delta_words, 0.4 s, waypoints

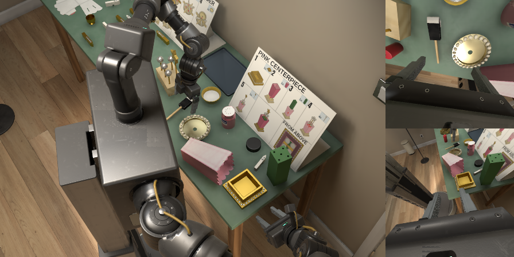R 151 1294 561, -44 57 70, 85 0 53, 45. L -116 1443 1134, -18 98 -7, 56 5 -83, 110. Base. Camera 1565, -5 82 57, 100 6 0

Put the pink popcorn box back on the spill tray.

R right 0 L right 48 up 7 near 81 tipnear 3 cw 30 tipright 6 B500500500
